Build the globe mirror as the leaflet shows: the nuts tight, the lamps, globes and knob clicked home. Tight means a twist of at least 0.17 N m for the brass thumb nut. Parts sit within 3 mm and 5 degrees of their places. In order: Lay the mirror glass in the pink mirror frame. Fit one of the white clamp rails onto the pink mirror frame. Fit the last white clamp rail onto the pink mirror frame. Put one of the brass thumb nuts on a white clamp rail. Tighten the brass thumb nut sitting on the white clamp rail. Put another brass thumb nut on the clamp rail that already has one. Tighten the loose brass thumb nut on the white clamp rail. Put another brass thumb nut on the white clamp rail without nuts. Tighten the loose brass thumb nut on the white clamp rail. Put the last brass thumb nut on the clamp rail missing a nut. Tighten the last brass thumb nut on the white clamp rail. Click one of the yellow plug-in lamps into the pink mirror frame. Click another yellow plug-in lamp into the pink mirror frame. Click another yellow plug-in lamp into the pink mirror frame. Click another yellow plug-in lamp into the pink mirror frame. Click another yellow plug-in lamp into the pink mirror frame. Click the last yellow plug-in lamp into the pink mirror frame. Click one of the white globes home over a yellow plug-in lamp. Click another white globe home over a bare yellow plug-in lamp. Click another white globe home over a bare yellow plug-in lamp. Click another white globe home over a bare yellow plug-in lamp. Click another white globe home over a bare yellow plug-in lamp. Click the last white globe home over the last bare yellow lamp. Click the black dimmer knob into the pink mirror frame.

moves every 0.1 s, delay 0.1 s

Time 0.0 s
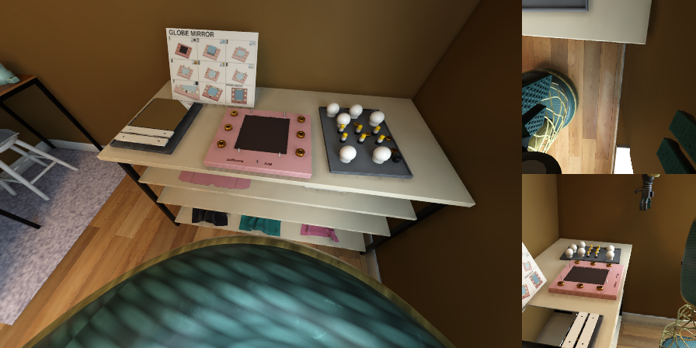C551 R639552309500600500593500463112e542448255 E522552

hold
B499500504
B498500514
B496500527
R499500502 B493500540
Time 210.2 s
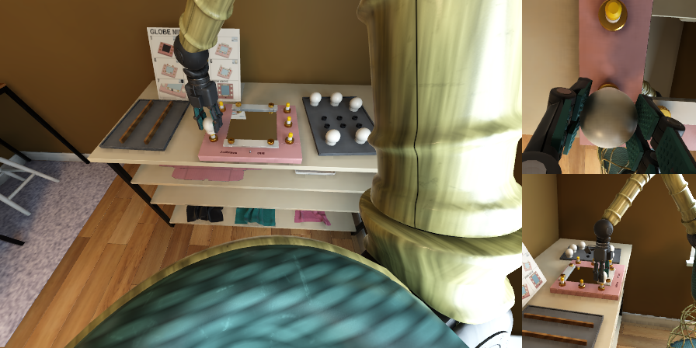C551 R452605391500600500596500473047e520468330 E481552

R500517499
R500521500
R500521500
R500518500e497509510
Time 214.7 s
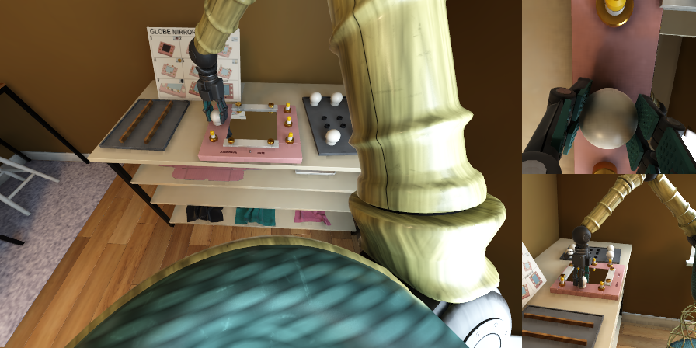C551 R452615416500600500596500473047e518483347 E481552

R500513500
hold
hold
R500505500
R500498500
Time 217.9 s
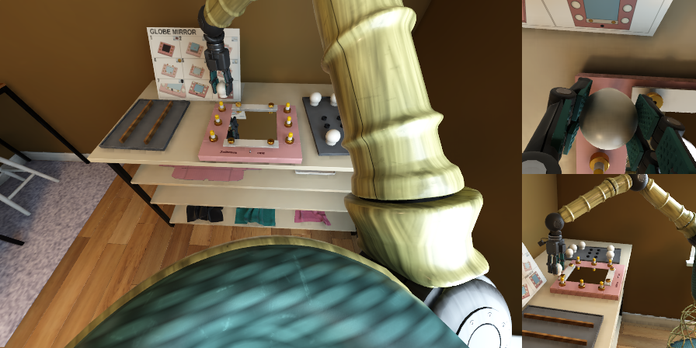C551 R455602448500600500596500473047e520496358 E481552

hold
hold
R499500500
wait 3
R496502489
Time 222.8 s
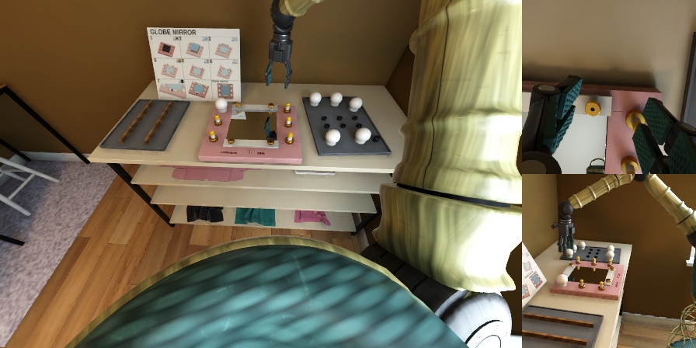C551 R521596454499600500596501473066e565487354 E481552

R554500510e530505498
R553500510e529506498
R553499510e529507498
R552503509e527509499
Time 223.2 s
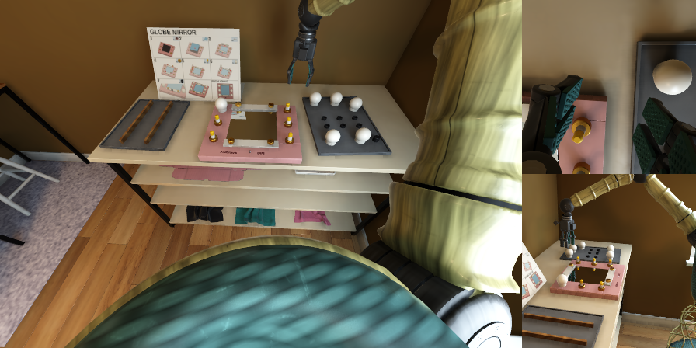C551 R541596458499600500596501473066e575489353 E481552

R549511508e525512501
R539518508e519514504
R527523505e512513506
R514518502e506509505
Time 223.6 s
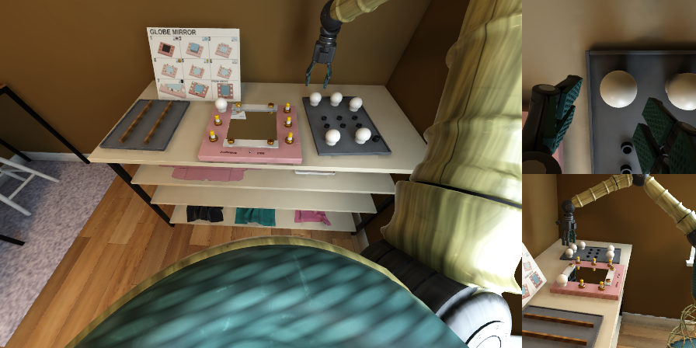C551 R560602461499600500596501473066e586494354 E481552

R504508500e501504502
Re499500500
hold
R499499500
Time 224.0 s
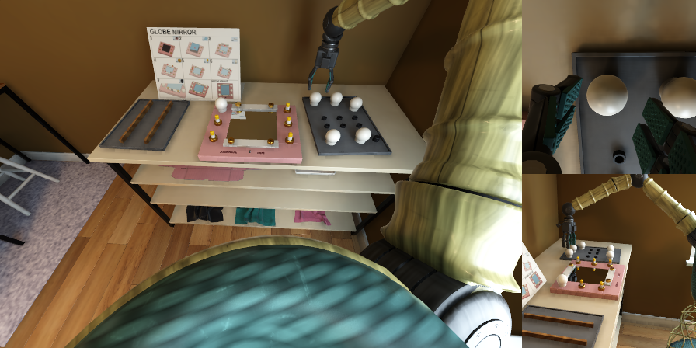C551 R563605462500600500596500473066e588497355 E481552

hold
R499501500
R498511500
R498523500
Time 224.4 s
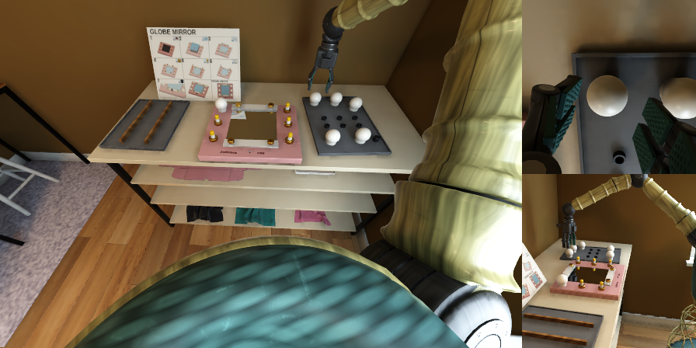C551 R563606462500600500596500473066e588497355 E481552

R498529500
R499526499
R499516499
R499506499e503504502
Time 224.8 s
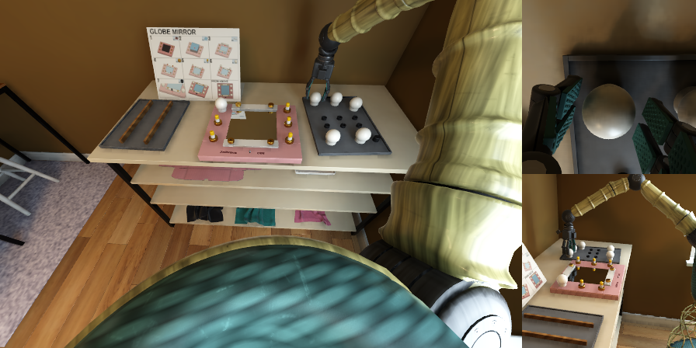C551 R562618462500600500596500473066e586501359 E481552

R500501499
hold
hold
R499499500500501500470
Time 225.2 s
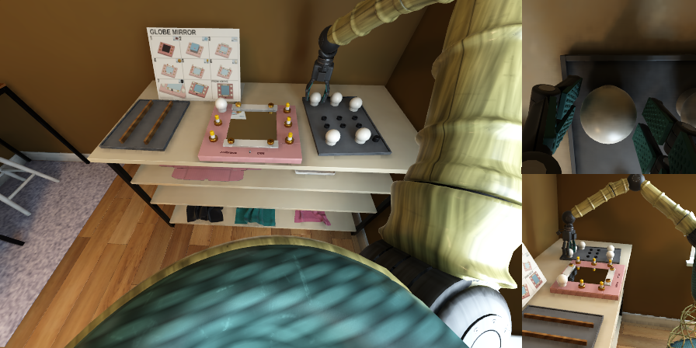C551 R562619462500600500596500473066e587502359 E481552

hold
hold
hold
hold
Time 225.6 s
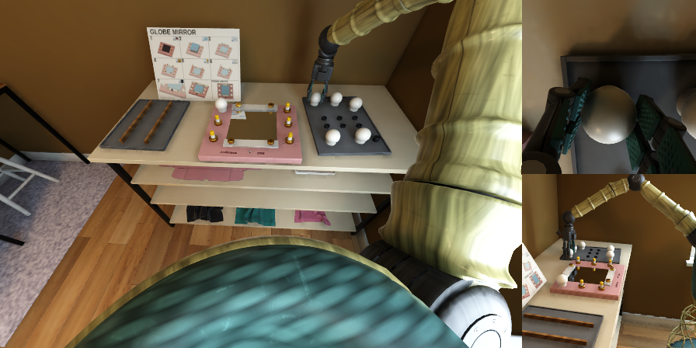C551 R562619462500600500596500473048e587502359 E481552

hold
R500492499
R500479499
R499464499
R498452499
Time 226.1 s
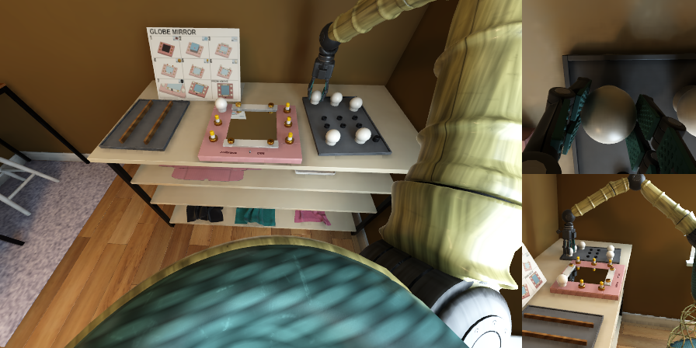C551 R562615461499600500596500473048e587500358 E481552

R489452495e497480485
R474463488500499499500e492479485
R461478481
R452491477
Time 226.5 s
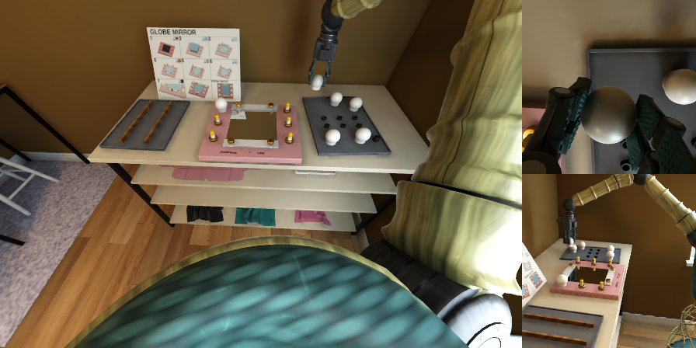C551 R555595458500600500596500473048e583489350 E481552

R450500476
R452507477e479489496
R460512481
R472517487
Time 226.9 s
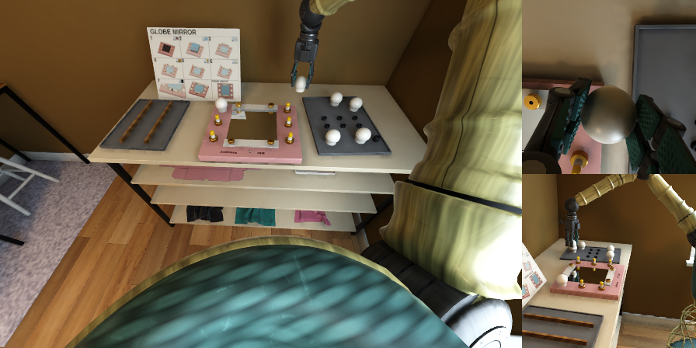C551 R535596448501600500596499473048e573483349 E481552

R484515492
hold
R500501499
hold
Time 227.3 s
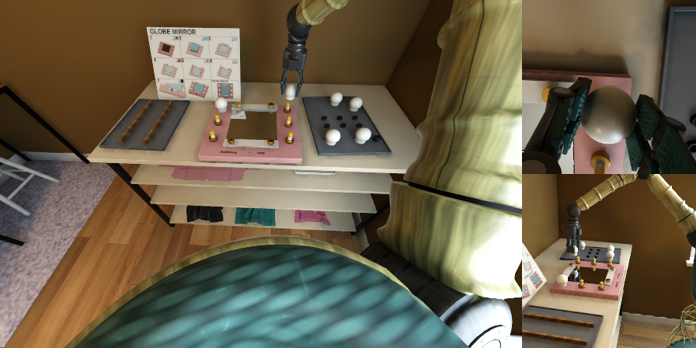C551 R529601445500600500596500473048e571484349 E481552

hold
R496501489
R493502479
R494501481
